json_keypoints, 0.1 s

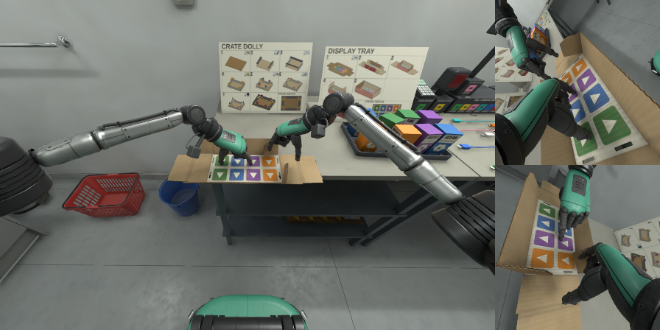R 570 -122 48, -1 0 -100, 48 88 -1, 60, tips 15 -5 125, 15 97 126, 6 43 74, -10 40 66, -22 39 60. L 551 41 15, 15 0 -99, 2 100 0, 60, tips 12 4 124, 13 -98 125, 6 -43 73, -10 -40 65, -21 -39 58. Base. Head 0 38. Camera 155 0 437, 68 0 -74, 0 -100 0
{"right": {"points": [571.5, -121.8, 168.2, 550.8, -157.2, 48.5, 589.2, -87.1, 47.8], "thumb": [15.1, -4.7, 124.7], "index": [15.2, 96.8, 125.9], "middle": [6.3, 43.5, 74.2], "ring": [-9.8, 40.0, 66.5], "little": [-21.6, 39.1, 59.8]}, "left": {"points": [532.4, 41.1, 133.8, 551.5, 80.9, 15.3, 550.0, 1.2, 15.2], "thumb": [12.3, 3.9, 124.4], "index": [13.1, -98.3, 125.0], "middle": [6.0, -43.2, 72.8], "ring": [-9.8, -40.1, 65.1], "little": [-20.9, -38.7, 58.4]}, "base": [0.0, 0.0, 0.000], "head": [0.001, 0.664]}

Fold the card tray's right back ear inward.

{"right": {"points": [584.9, -117.3, 166.5, 564.2, -152.9, 46.8, 603.0, -82.2, 46.2], "thumb": [15.7, -4.8, 124.5], "index": [16.2, 99.3, 124.9], "middle": [6.3, 43.5, 75.1], "ring": [-9.8, 40.0, 66.9], "little": [-21.4, 39.2, 59.9]}, "left": {"points": [532.8, 41.1, 120.0, 550.3, 82.5, 2.0, 548.8, 3.6, 0.5], "thumb": [15.0, 3.5, 124.7], "index": [14.9, -97.5, 125.5], "middle": [6.0, -43.2, 72.9], "ring": [-9.9, -39.9, 64.4], "little": [-20.6, -38.8, 58.4]}, "base": [0.0, 0.1, 0.000]}
